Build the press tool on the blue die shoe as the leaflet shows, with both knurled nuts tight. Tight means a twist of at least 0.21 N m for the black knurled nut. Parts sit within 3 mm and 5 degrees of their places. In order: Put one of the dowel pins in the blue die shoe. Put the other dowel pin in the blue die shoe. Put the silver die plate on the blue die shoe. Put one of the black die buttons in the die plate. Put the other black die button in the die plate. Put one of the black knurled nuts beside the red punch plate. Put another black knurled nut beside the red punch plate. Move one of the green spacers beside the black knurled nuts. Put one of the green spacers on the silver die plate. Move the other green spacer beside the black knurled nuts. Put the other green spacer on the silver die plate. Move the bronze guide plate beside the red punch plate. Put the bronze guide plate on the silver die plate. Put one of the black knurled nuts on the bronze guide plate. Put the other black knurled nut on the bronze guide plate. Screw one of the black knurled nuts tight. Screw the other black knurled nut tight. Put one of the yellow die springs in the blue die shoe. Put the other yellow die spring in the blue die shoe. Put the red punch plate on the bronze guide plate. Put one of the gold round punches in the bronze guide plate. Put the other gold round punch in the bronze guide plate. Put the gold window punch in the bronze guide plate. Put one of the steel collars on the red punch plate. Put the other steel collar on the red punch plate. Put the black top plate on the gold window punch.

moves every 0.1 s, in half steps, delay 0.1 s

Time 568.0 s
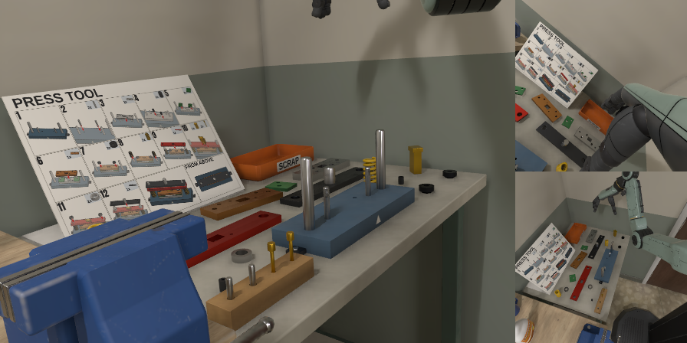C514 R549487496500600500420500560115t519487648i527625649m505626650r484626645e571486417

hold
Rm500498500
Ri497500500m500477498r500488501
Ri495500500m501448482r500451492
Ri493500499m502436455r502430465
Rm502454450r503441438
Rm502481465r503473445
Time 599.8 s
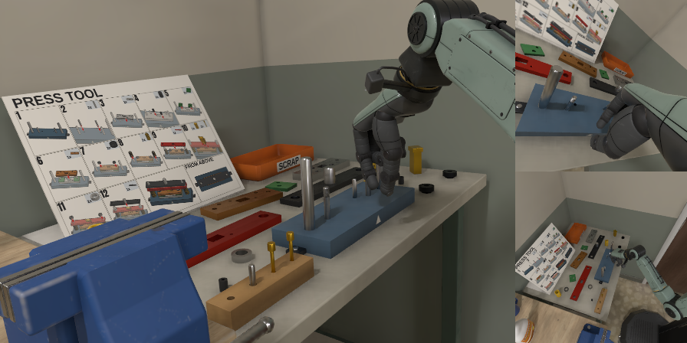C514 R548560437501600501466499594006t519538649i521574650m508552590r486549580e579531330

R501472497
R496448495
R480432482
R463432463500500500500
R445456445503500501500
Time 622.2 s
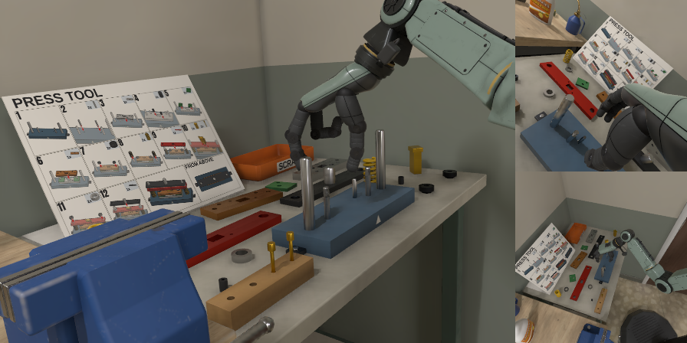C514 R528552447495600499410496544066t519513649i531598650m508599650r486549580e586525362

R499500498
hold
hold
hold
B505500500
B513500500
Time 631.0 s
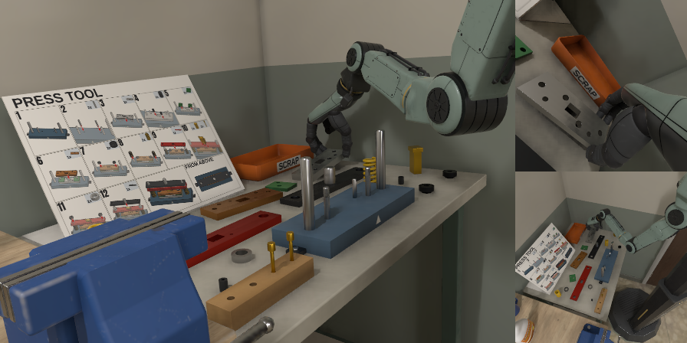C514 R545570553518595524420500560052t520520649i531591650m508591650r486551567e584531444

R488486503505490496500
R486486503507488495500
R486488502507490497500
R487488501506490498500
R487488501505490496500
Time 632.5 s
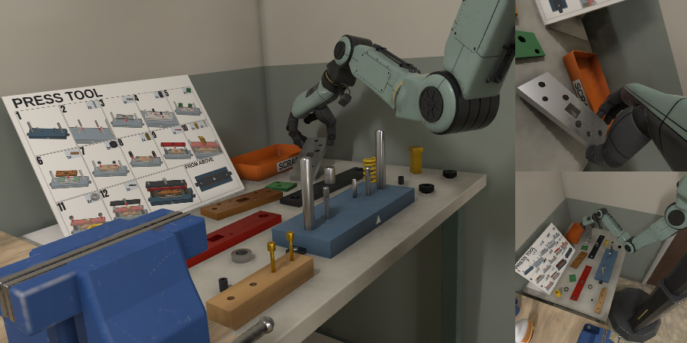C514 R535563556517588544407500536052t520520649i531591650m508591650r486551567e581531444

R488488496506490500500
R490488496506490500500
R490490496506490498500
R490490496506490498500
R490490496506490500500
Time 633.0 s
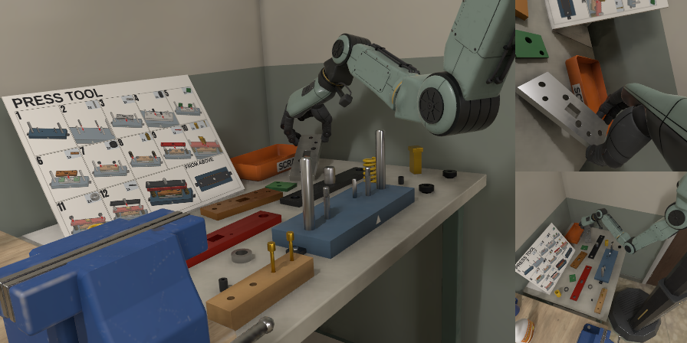C514 R532561555514585551404500527052t520520649i531591650m508591650r486551567e581531443

R490490496506490500500
R488490496506488500500
R488492498504488500500
R491494499504490498500
R491494499502490499500
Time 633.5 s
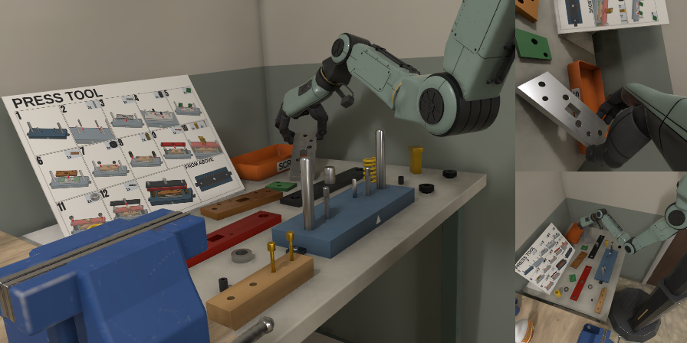C514 R529559555510582556401500517052t520520649i531591650m508591650r486551567e581531443

R488492498503488501500t500532492i499484497
R488494498503488501500
R488494498500488500500
R489494500500488500500
R491496499500490500500
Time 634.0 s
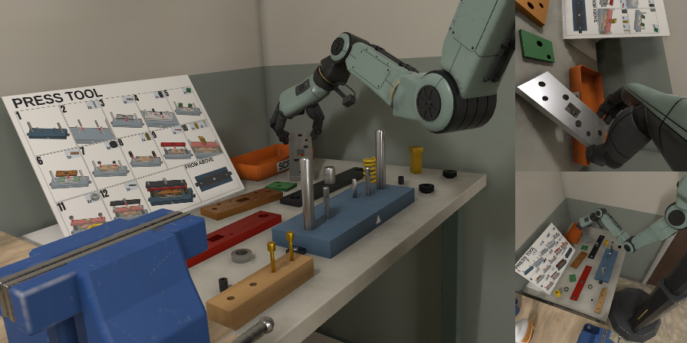C514 R525559555504581558400500506052t520520649i531591650m509591650r486551567e581530445

R491496499500490500500
R490496497500488500500
R490496497500488500500
R490496497500488500500
R488496498500490500500
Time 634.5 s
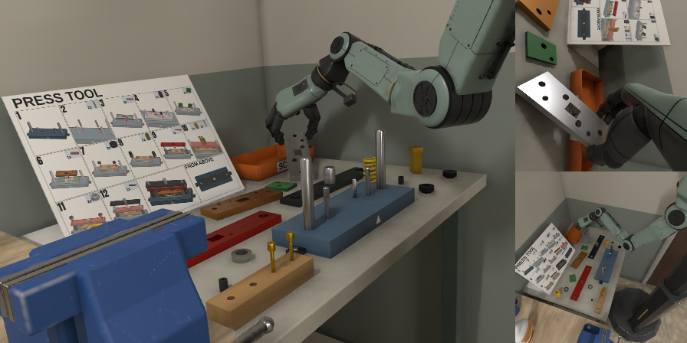C514 R522559555497581558400500495052t520520649i531591650m509591650r486551567e580528448

R490496497500490500500
R490496497500488500500
R490496497500488500500
R490496497500488500500
R490496496500488500500
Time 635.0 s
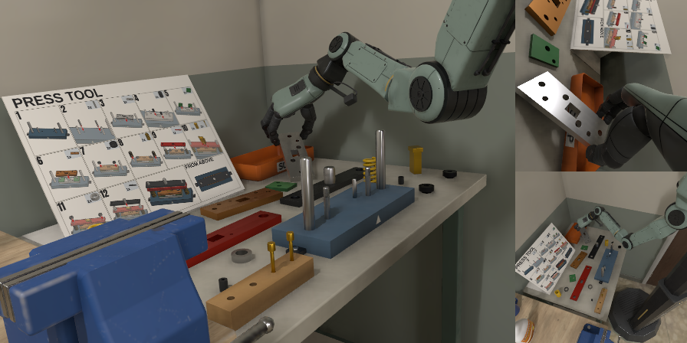C514 R518559555491581558401500484052t520520649i531591650m509591650r486551567e579526451

R490496496500490500500
R490496496500490500500
R490494496500488500500
R490494496500488500500
R490496496500490500500
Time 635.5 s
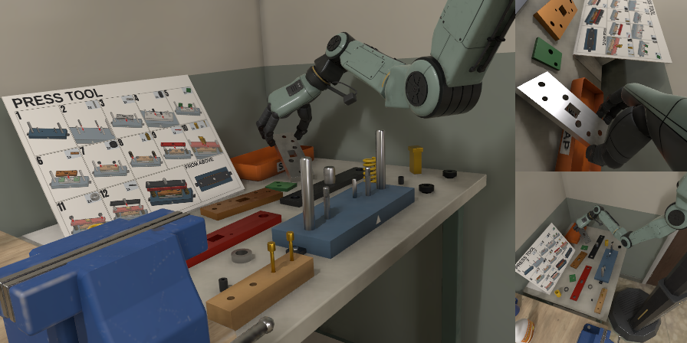C514 R515559554485581556403500475052t520520649i531591650m509591650r486551567e579525453

R491496495500490500500
R491496495500490500500
R495496498500494500500
hold
hold
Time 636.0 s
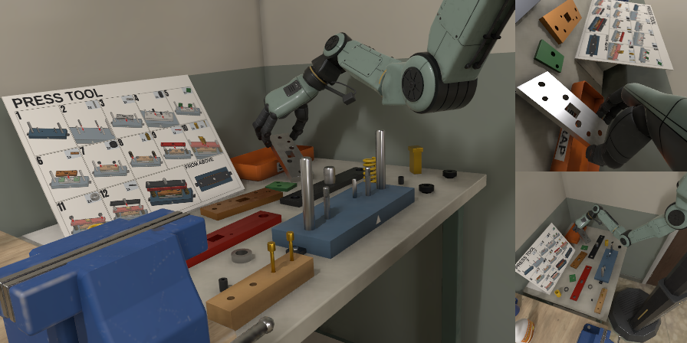C514 R513559554481581555405500467052t520520649i531591650m509591650r486551567e578523456

hold
hold
hold
R501494497t499531492m499484495
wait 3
R497496497502494499500
R492496497502490499500
R491496495500488500500
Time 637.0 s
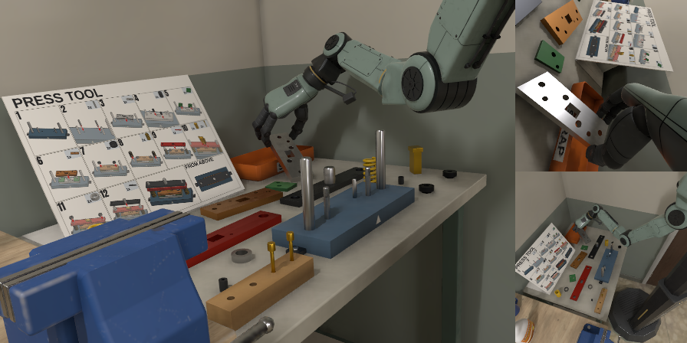C514 R512559553479581555406500465052t520520649i531591650m508591650r486551567e578523456

R491496493500488500500
R491496493500488500500
R491494493499488498500
R491496495499490498500
R491496493500490500500
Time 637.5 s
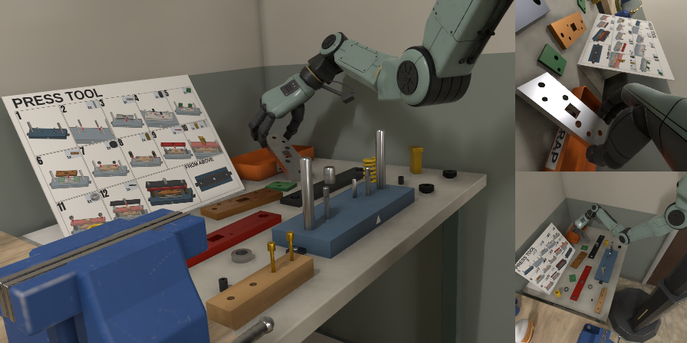C514 R509559552473581552411500454052t520520649i531591650m508591650r486551567e576520459

R493496492500488500500
R493494492502488499500
R493496492502490499500
R491496493500488500500
R491496493500488500500
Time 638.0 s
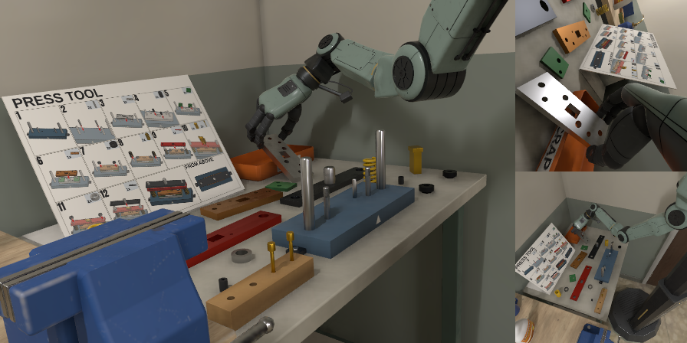C514 R507559550468581549416500446052t519520649i531591650m508591650r486551567e575519461

R493496492500490500500
R493496492500490500500
R492496490499488498500
R492496490502488499500
R493494492502488499500
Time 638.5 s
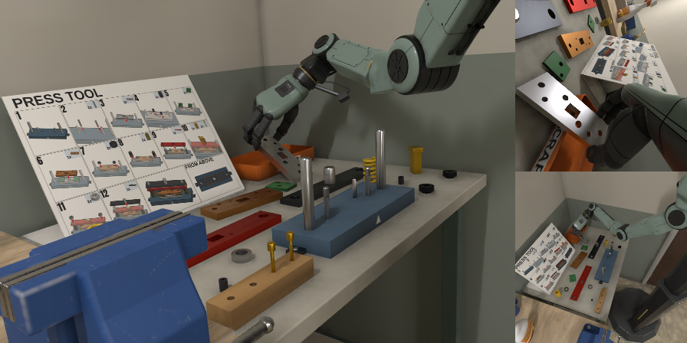C514 R504559549463581545422500437052t519520649i531591650m508591650r486551567e574516464

R493496492500488500500
R494494492500490500500
R499496487500490500500
R506496482500492500500
R516496476
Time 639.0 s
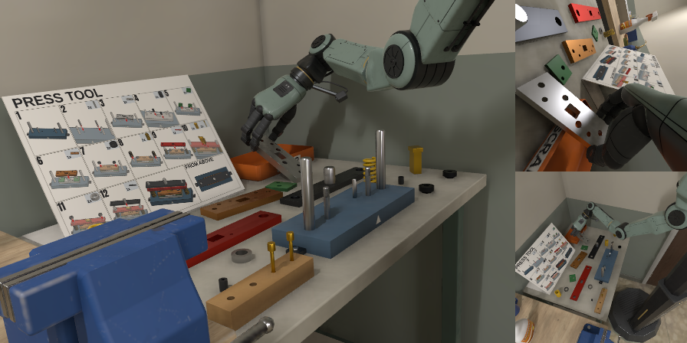C514 R502559546459581541429500430052t519520649i531591650m508591650r486551567e573514466

R524496473499498498500
R518500482498498496500
R508504493496500495500
R500506500496500495500t501532493i498485498
R498504501495500493500
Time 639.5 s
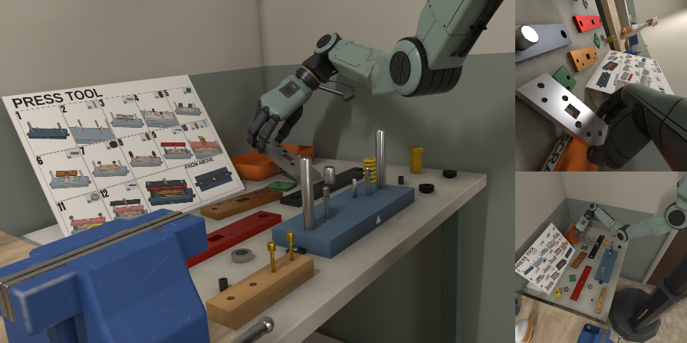C514 R506560542460583539430500429052t519520648i531591650m508591650r486551567e574517463

R497502503495500493500
R497502503496500495500
R497504503496500495500
R497504503495500493500
R497504503495500493500
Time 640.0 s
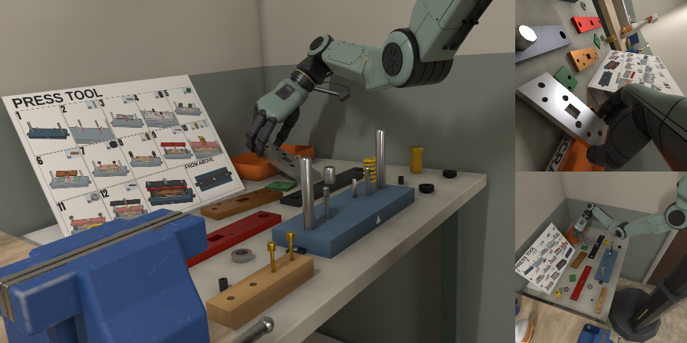C514 R505562543465587534430500429052t519520649i531591650m508591650r486551567e572512468

R496502502496500495500
R497502503496500495500
R499502503496500495500
R499500503496500500500
R500500504494498502500
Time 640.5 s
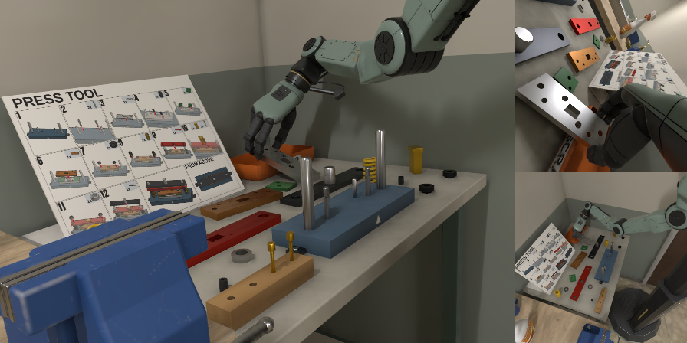C514 R504564543469590530430499429052t519520649i531591650m508591650r486551567e570508471

Rt502532493i499485497
hold
hold
hold
R502500499501500502500t501516498i499492499m500492498
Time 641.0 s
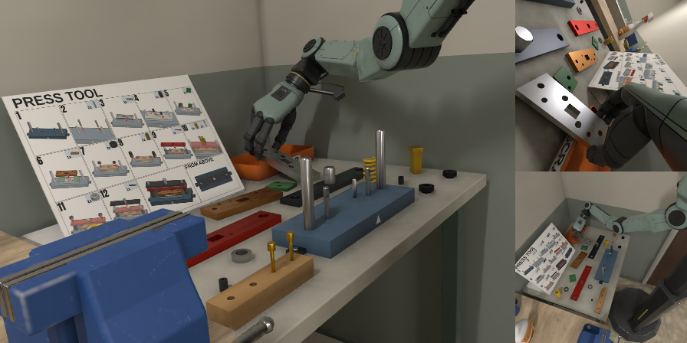C514 R504564544468590528431497428052t519520649i531591650m508591650r486551567e569506473

Rt500501500i500500501m500499500
Rt500499500i500501500m500501500
hold
Ri500501500m500501500
Rt500499500i500501500m500501500
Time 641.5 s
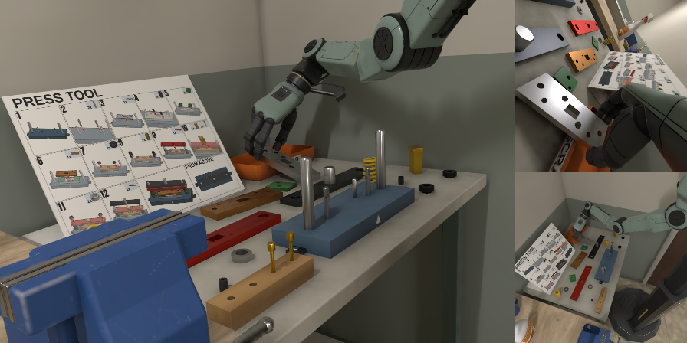C514 R504564544467590528431497428056t519517649i531592650m508593650r486551567e570506472

Rt500496500i500505500m500505500r500500501
Rt501493500i500507500m500508500r500498506
Rt501495500m500506500
Rt500498500r500499506
Rr500499507
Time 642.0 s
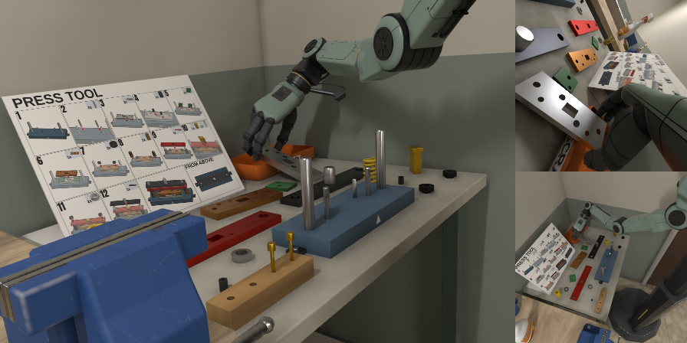C514 R504564544467590528431497428069t519512649i531600651m508600650r486549573e570506472

Rt500501500
R500486500r500499504
R500462500
R499450498498504501500r500500501
R501454497495512504500
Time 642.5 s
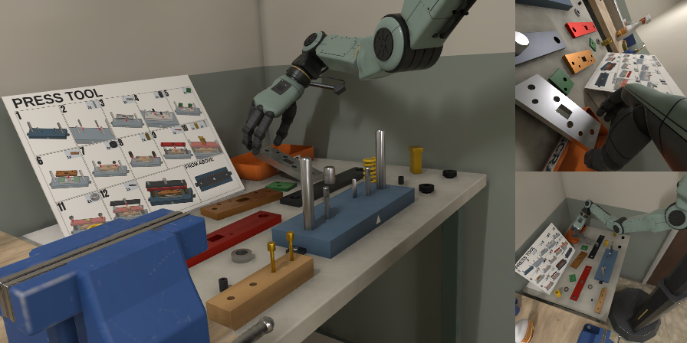C514 R504559544467590528430497428068t519512649i531600651m508600650r486548579e570506472

R505470496492522506500
R505490496488528507500
R504500494487532510500
R506502493487534510500
R506502493487534510500
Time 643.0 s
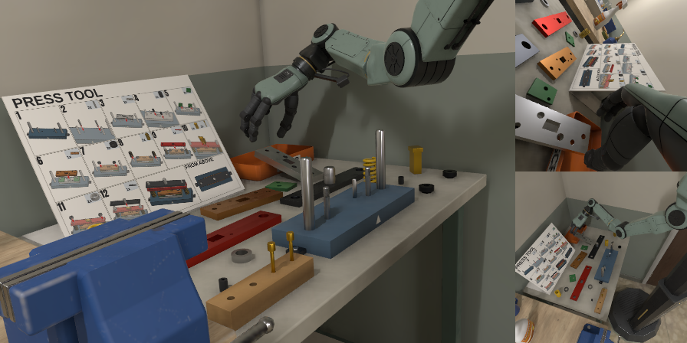C514 R505554543468591527416486448068t519512649i531600651m508600650r486548580e573513467

R506502493487534512500
R506502493489534511500
R504502494489534509500
R504502494489534509500
R504502494489534509500
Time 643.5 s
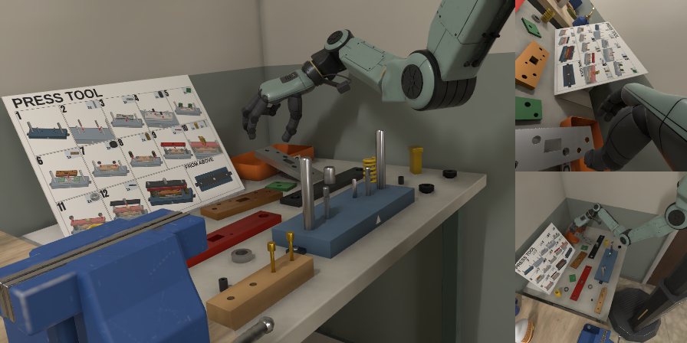C514 R507554541469591527405472484068t519512649i531600651m508600650r486548580e578524455

R506502493489534509500
R506500493489534509500
R507502495489534509500
R505502496489534509500
R504502494489536509500
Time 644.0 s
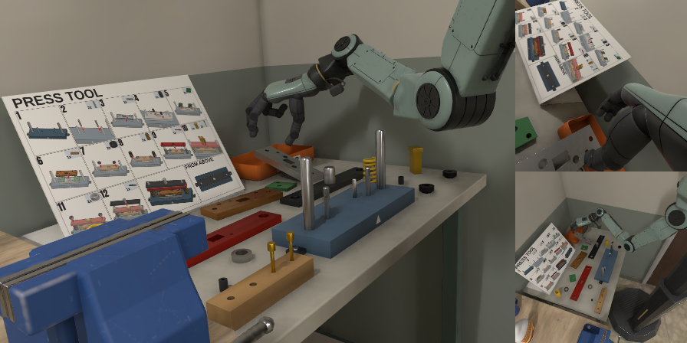C514 R508554539470592526408465516068t519512649i531600651m508600650r486548580e581529446

R506500493490536508500
R506500493490534508500
R504500494489534509500
R504502494489534509500
R506504493490534506500
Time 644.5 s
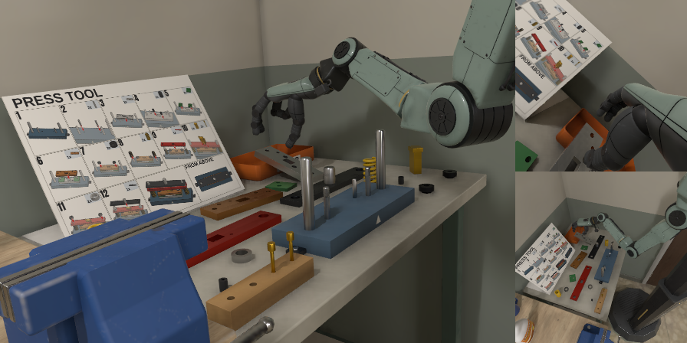C514 R510555538471592525422462549068t519512649i531600651m508600650r486548580e582534436

R506502493490534506500
R504500494490536508500
R504500494490536508500
R506502493489534509500
R504500494489534509500
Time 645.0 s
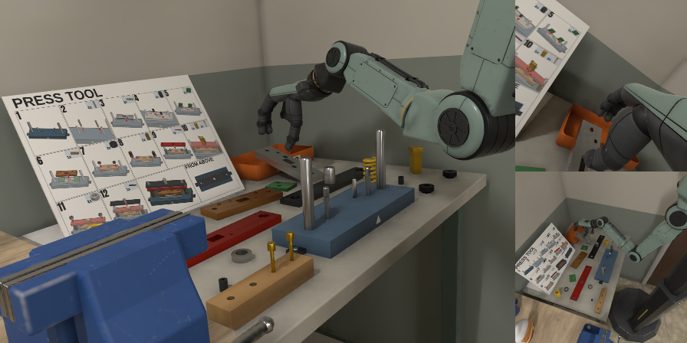C514 R511555536472593525446463576068t519512649i531600651m508600650r486548580e583537428

R505502496490536506500
R504500494490536506500
R506502493490536508500
R506502493490536508500
R504500494490534506500
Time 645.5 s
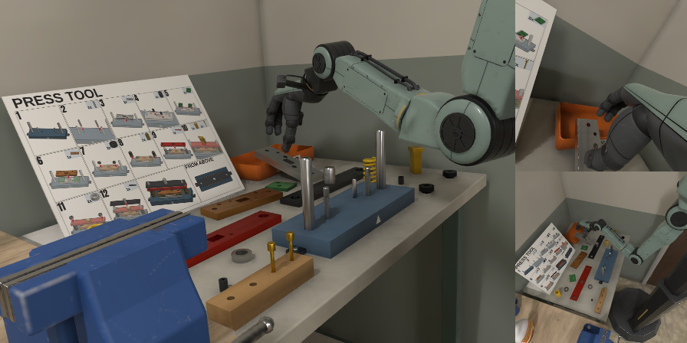C514 R513555535473593525478469593068t519512649i531600651m508600650r486548580e581538424

R505500496488534507500
R505502496488536507500
R504502494490536506500
R504500494490534506500
R504500494490534506500
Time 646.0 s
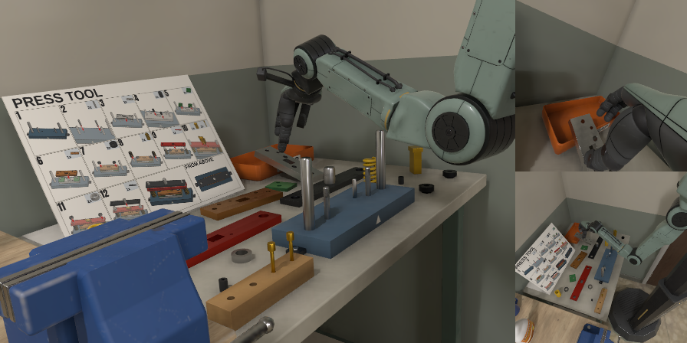C514 R514556533474594524512479597068t519512649i531600651m508600650r486548580e578538424

R507502495490536506500
R504502494490536506500
R504502494490534506500
R504502494490534506500
R505500496490536506500
